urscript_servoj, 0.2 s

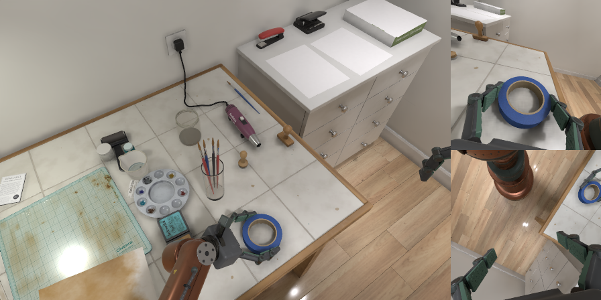R joints 107 39 -75 87 -74 93 -109, 510 23 1057, 0 0 -100, 0 100 0, 138. L joints -25 58 15 117 110 -48 117, 438 408 781, 56 -67 -50, -77 -64 0, 108. Torso joints 339. Camera 92 428 1617, 59 14 -80, 20 -98 -2
servoj([1.8670, 0.6859, -1.3117, 1.5181, -1.2850, 1.6276, -1.9023]) # right
rq_move(0) # right
servoj([-0.4283, 1.0176, 0.2597, 2.0468, 1.9264, -0.8349, 2.0440]) # left
rq_move(56) # left
set_torso([0.339])

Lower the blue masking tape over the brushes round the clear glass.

servoj([1.8670, 0.6870, -1.3113, 1.5197, -1.2849, 1.6275, -1.9017]) # right
servoj([-0.4548, 1.0490, 0.3099, 2.0900, 1.9394, -0.8346, 2.0918]) # left
rq_move(74) # left
